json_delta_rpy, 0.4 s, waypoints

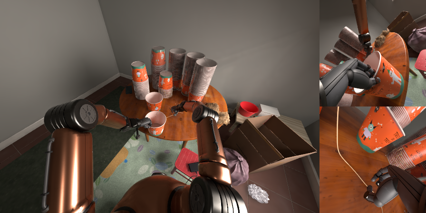R 656 -326 744, -1 0 -100, 97 25 -1, 6, tips 14 26 90, 15 53 92, 5 36 63, -9 34 56. L 498 -68 862, 11 -24 -96, -38 89 -27, 0, tips 13 -34 104, 18 -45 105, 3 -41 105, -11 -39 102. Camera 59 -22 1514, 67 -19 -71, -27 -96 0

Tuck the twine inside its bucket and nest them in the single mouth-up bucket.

{"right": {"position": {"x": 1.4, "y": 0.7, "z": -29.6}, "rotation": {"roll": -0.2, "pitch": -0.5, "yaw": 0.2}, "thumb": {"thumb_x": 0.1, "thumb_y": -0.1, "thumb_z": 0.0}, "index": {"index_x": -0.1, "index_y": 0.2, "index_z": 0.1}, "middle": {"middle_x": 0.0, "middle_y": 0.3, "middle_z": 0.1}, "ring": {"ring_x": 0.0, "ring_y": 0.4, "ring_z": -0.1}}, "left": {"position": {"x": -0.1, "y": 0.0, "z": 0.1}, "rotation": {"roll": -0.1, "pitch": 0.1, "yaw": 0.0}, "thumb": {"thumb_x": -1.0, "thumb_y": -7.0, "thumb_z": -2.0}, "index": {"index_x": -0.4, "index_y": 5.8, "index_z": -2.2}, "middle": {"middle_x": 0.3, "middle_y": 1.5, "middle_z": -1.0}, "ring": {"ring_x": 0.4, "ring_y": 1.7, "ring_z": -0.8}}}
